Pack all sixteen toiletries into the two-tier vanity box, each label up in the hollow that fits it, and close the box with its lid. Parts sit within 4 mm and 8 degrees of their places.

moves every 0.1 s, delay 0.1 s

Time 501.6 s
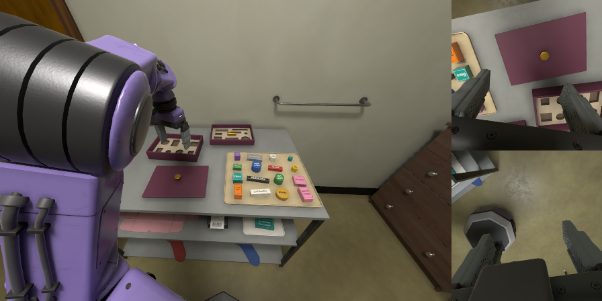C540 R654574282500600500592500460094e580514243 L458581359500600500408500540094e474511279

hold
B505500499
B517500496
B534500491
B547499487
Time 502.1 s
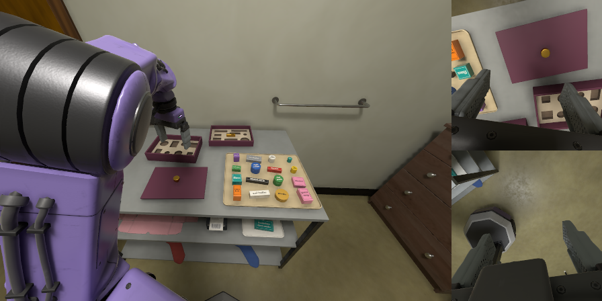C540 R654573283500600501592500460094e581514245 L458581360500600501408500540094e475511281

B555499485
B554499487
B547500490
B534500492
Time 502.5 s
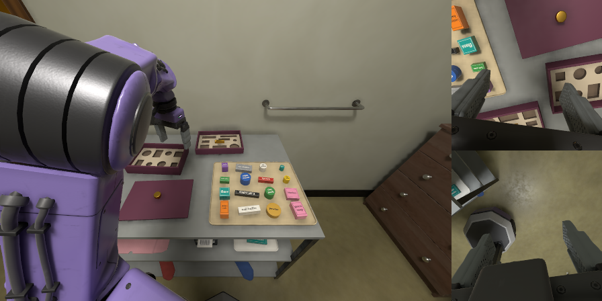C541 R654575282500600500592500460094e578514240 L457582359500600500408500540094e472510275

B517500495
B504500490
B498500477
R499498495 L500498497 B499500458
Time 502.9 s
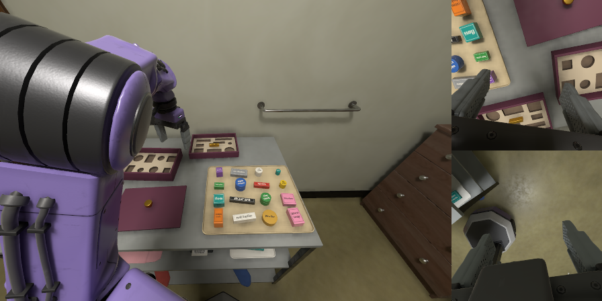C541 R654574282500600500592500460094e580514243 L458582359500600500408500540094e474511278

R502501498 B500500443
B500500436
L503500501 B500500436
R500499498 B500500444
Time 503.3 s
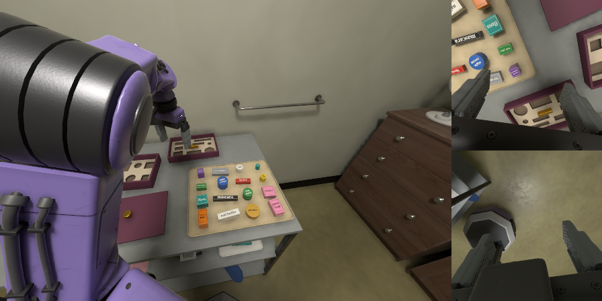C541 R654574282500600500592500460094e579514244 L458582359500600500408500540094e472511278

B500500458
L498500500 B500500478
R498500503
L497501501
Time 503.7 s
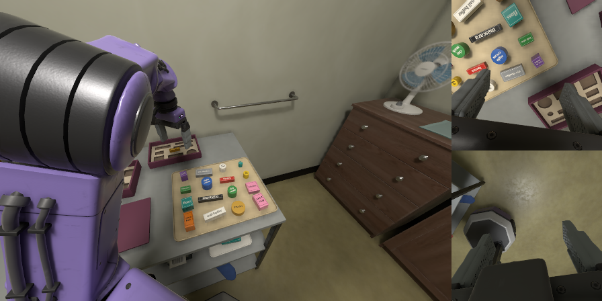C540 R654574282500600500592500460094e580514243 L458581360500600500408500540094e474511279

hold
hold
hold
hold
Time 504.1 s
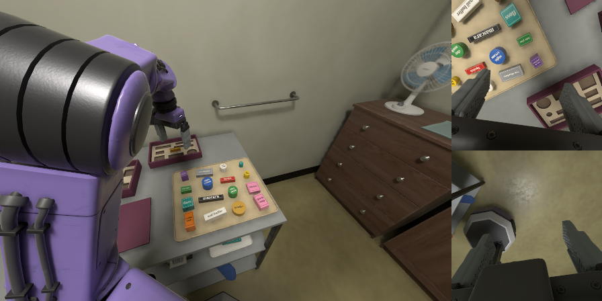C540 R654574282500600500592500460094e580514243 L458581359500600500408500540094e474511279

hold
L499502501500499500460
L499509502500496500460
L498518504500492500460
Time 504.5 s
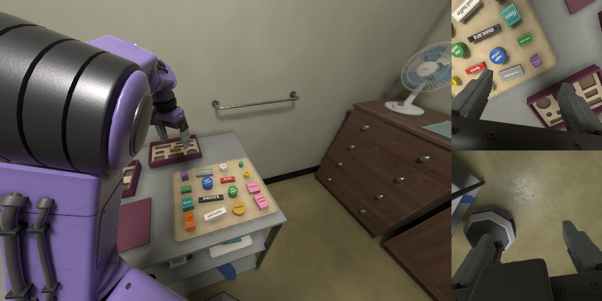C540 R654574282500600500592500460094e580514243 L458582359500600500408500540071e474511279

L497531508500487500490
L496542511500483500500
L495551514500479500500
L494556515500477500500e501514531
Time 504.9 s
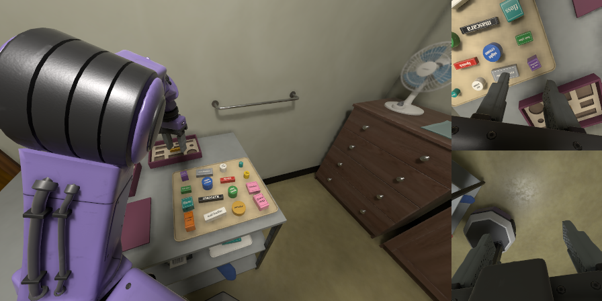C540 R654574282500600500592500460094e580514243 L457592362500600500403500526046e475513283

L493558515500476500500e499516533
L493559515500476500500
L494559515501476500500
L494558515501476500500
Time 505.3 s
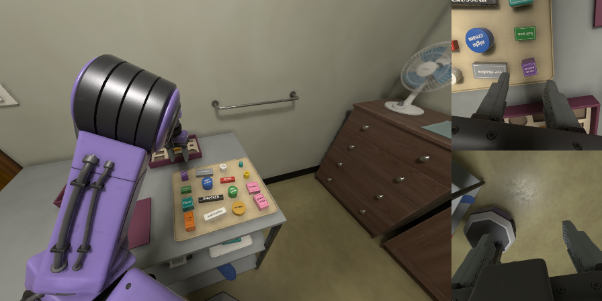C540 R654574282500600500592500460094e580514243 L455611367500600499400500499046e476518294

L495555513501477501500
L495550511501479501500
L497540508501485500500
L498530505501490500500e502517516
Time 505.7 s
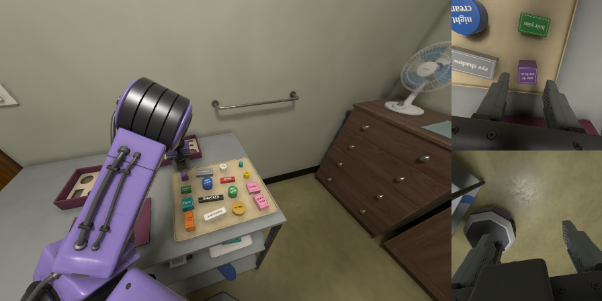C540 R654574282500600500592500460094e580514243 L453630371500600500404499472046e476528306

L499518503e502511509
Le503507505
hold
hold
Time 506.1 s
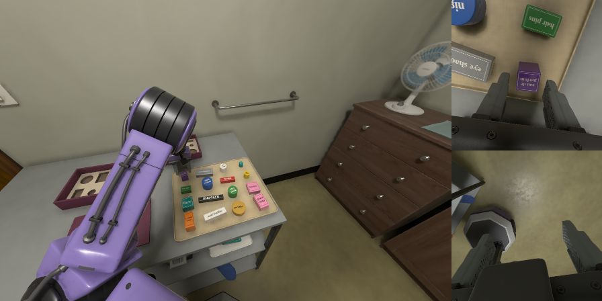C540 R654574282500600500592500460094e580514243 L453634372500600500405500468046e477531308

hold
L499502499500497500500
L498504499500494500500
L498508499500493500500
L499510500
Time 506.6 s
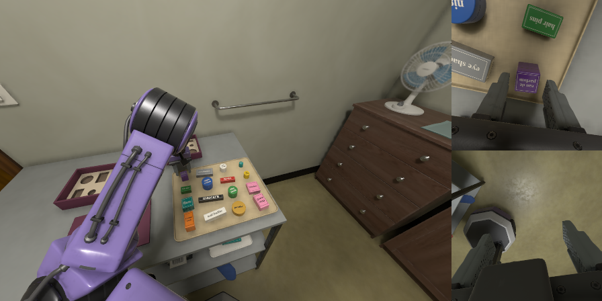C540 R654574282500600500592500460094e580514243 L452635372500600500406500465046e477531309

L500513500
L500513500
L500511500
L500508500
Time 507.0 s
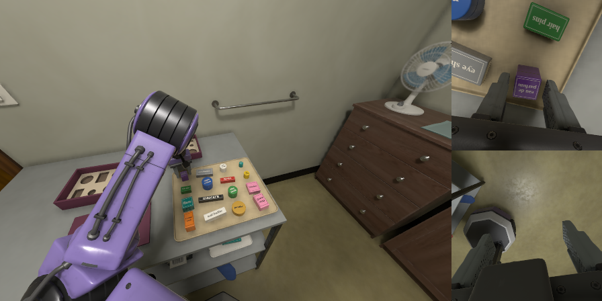C540 R654574282500600500592500460094e580514243 L452640372500600500407500462046e477533310

L500504500
hold
hold
L500500500500500500480
hold
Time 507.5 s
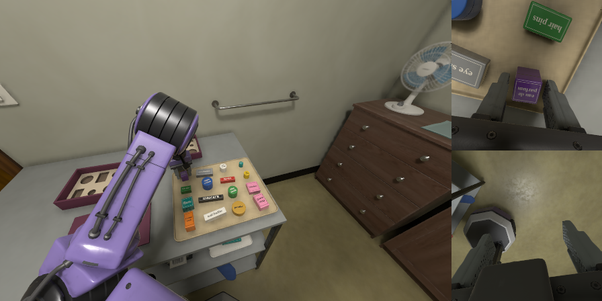C540 R654574282500600500592500460094e580514243 L452641372500600500407500462046e477534311

hold
hold
L500498500
L500490500
L499479500
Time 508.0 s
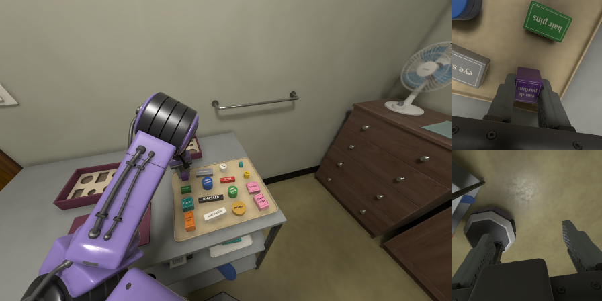C540 R654574282500600500592500460094e580514243 L452641372500600500407500462031e477534311

L496465499500501500500
L489456497
L473458494499502500500e489480486
L456467490499503500500e481483492
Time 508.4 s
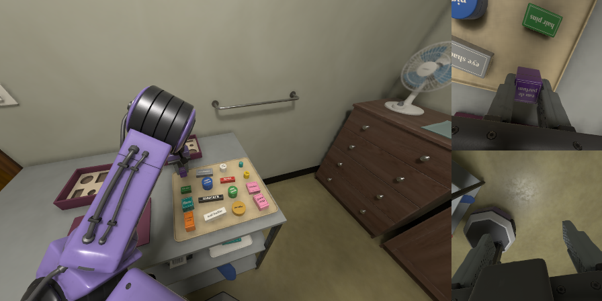C540 R654574282500600500592500460094e580514243 L451632372500600501407500463031e476529307

L442479487499504500500e474487499
L435488486500504500500e469489502
L433493485500504500500e467492504
L433495485500504500500
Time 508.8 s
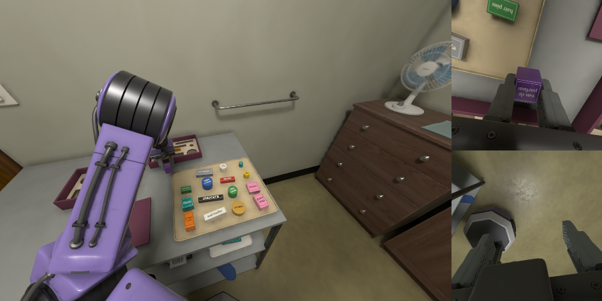C540 R654574282500600500592500460094e580514243 L432622368500600500406500467031e466523306

L433495485500504500500
L433495485500504501500
L433497485500504501500
L434499485500504501500
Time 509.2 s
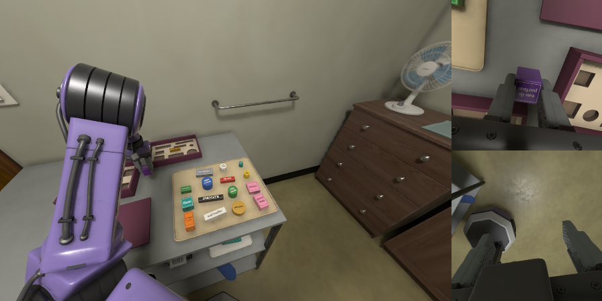C540 R654574282500600500592500460094e580514243 L413621364501600500404501471031e456522307

L438503486500504501500e463506507
L446507488e467508507
L460512491500502500500e475509508
L475515494
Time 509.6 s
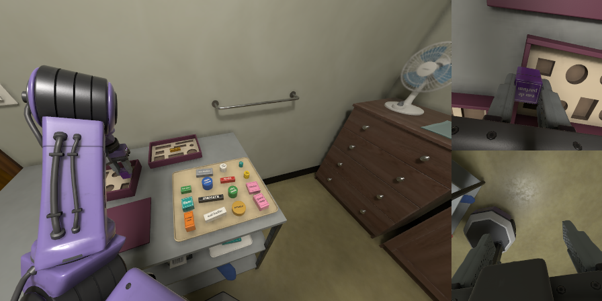C540 R654574282500600500592500460094e580514243 L391622359500600500403500475031e442524310

L488512497
hold
hold
hold
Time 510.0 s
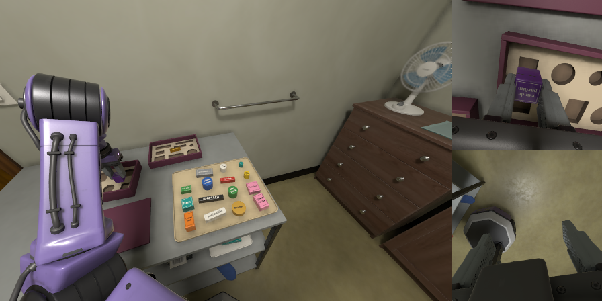C540 R654574282500600500592500460094e580514243 L387626358500600500403500476031e439525311

L500512499
L499523499
L499529499
L499526500
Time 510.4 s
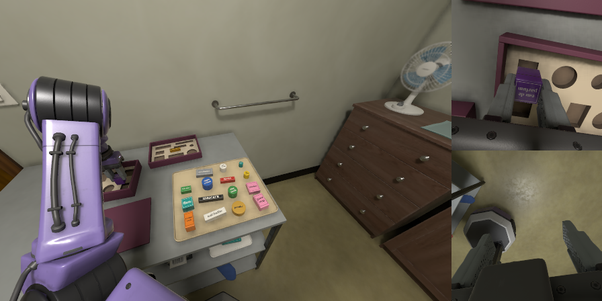C540 R654574282500600500592500460094e580514243 L386630358500600500403500476031e438527312

L500520500
L500514499
hold
hold
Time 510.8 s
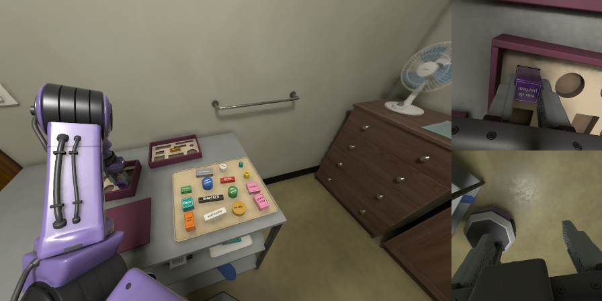C540 R654574282500600500592500460094e580514243 L386637358500600500403500476031e436530314

hold
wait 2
L500505500
L500509500500500501511
L500510500
